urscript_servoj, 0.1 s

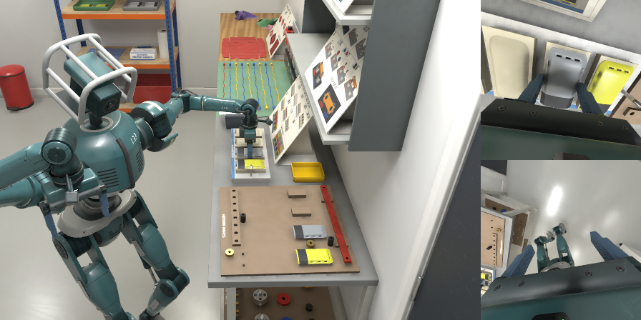R joints 150 58 -111 100 -53 115 -118, 348 -306 402, 0 1 -100, -30 -95 -1, 110. L joints 112 123 -108 101 -100 92 18, 190 617 59, 1 -1 -100, 61 -79 2, 65. Torso joints 394. Base. Camera 1092 -703 1094, -48 67 -56, 81 59 1
servoj([2.6258, 1.0089, -1.9417, 1.7415, -0.9273, 1.9997, -2.0670]) # right
rq_move(0) # right
servoj([1.9498, 2.1397, -1.8877, 1.7680, -1.7514, 1.6094, 0.3104]) # left
rq_move(104) # left
set_torso([0.394])
set_base([0.000, 0.000, 0.0000])

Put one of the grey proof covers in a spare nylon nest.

servoj([2.6261, 1.0061, -1.9411, 1.7409, -0.9258, 1.9997, -2.0652]) # right
servoj([1.9524, 2.1427, -1.8925, 1.7625, -1.7461, 1.6023, 0.3033]) # left
rq_move(72) # left
set_base([0.000, 0.000, 0.0002])
